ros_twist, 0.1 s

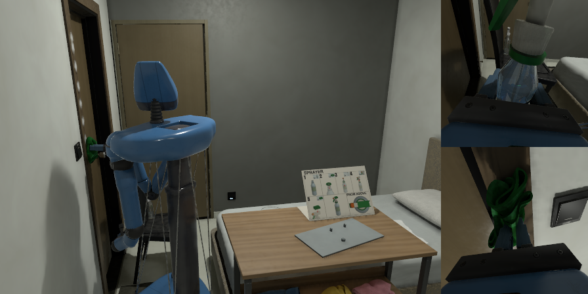R 428 147 1250, 61 78 12, -79 62 0, 13. L 358 -17 633, 47 -87 -18, -88 -47 -1, 56. Base. Camera -1222 1195 1735, 55 -79 -27, -82 -57 -2

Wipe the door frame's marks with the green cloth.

right_twist: {linear: {x: 0.007, y: 0.006, z: 0.211}, angular: {x: 0.13, y: -0.11, z: 0.04}}
right_gripper: {position: 0.008}
left_twist: {linear: {x: 0.000, y: 0.000, z: 0.000}, angular: {x: 0.00, y: 0.00, z: 0.00}}
left_gripper: {position: 0.046}
cmd_vel: {linear: {x: 0.000, y: 0.000}, angular: {z: 0.00}}
